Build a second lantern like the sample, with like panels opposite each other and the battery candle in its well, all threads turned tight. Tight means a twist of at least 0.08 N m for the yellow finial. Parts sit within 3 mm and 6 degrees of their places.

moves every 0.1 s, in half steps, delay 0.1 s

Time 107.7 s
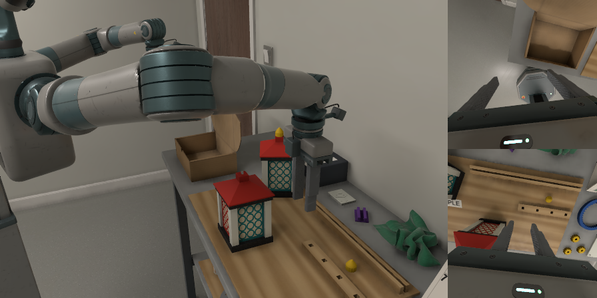C524 R540623434499600501533501406045e478533380 L431602592500600500564500423128e362548639

R608578429
R600574435
R581570448
R560566462
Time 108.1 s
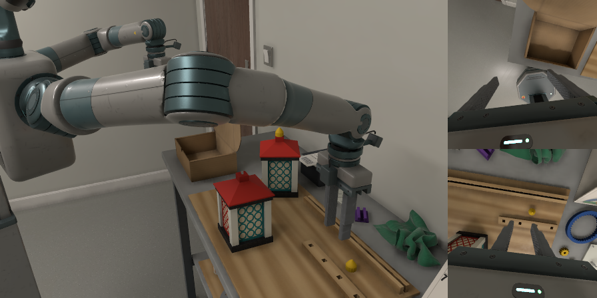C524 R556635424498600500533501406045e485536387 L431602592500600500564500423128e362548639

R537558476
R519546487
R508528496
hold
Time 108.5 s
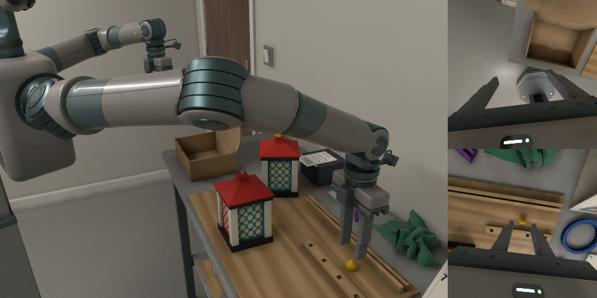C524 R561643421499600500533500406045e489539392 L431602592500600500564500423128e362548639

R498504499
hold
hold
R498510499
R497526501
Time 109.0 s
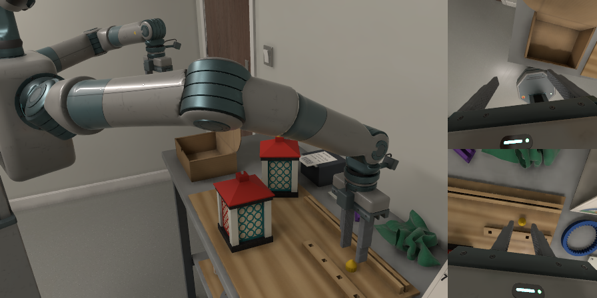C524 R561644421500600500533500406045e489540392 L431602592500600500564500423128e362548639

R497542501
R496552501
R496548499
R496538499
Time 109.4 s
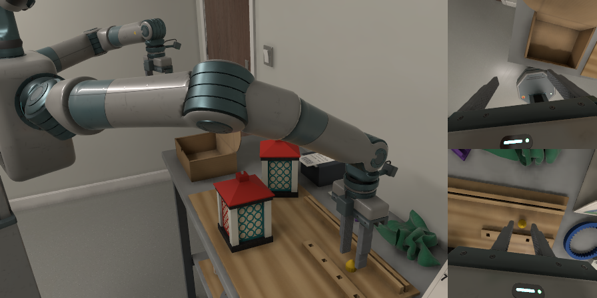C524 R561651421500600500533500406045e491542394 L431602592500600500564500423128e362548639

hold
R496510501
hold
hold
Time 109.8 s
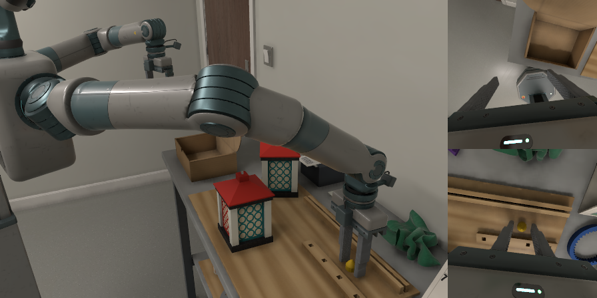C524 R561655421500600500533500406045e492543395 L431602592500600500564500423128e362548639

hold
hold
R498496499498502499468
hold
hold
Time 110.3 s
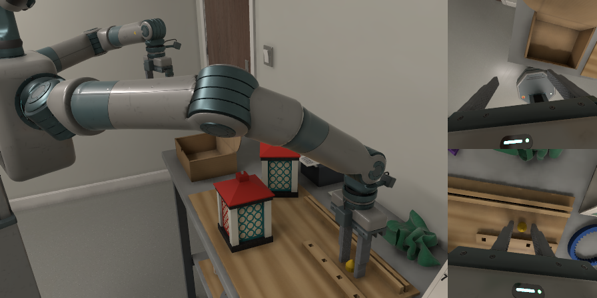C524 R561655421500600500533500405023e492543396 L431602592500600500564500423128e362548639

hold
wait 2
R496486501
R496470501501498498500
R490446505501488498500
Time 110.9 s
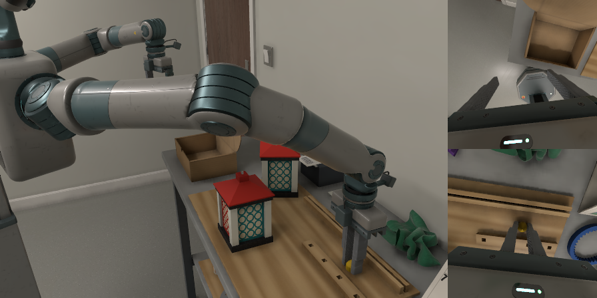C524 R561654421500600499533499405023e492543395 L431602592500600500564500423128e362548639

R480422511500470500500e478480470
R467410519500450500500
R454414526499430502500
R444426533499416502500
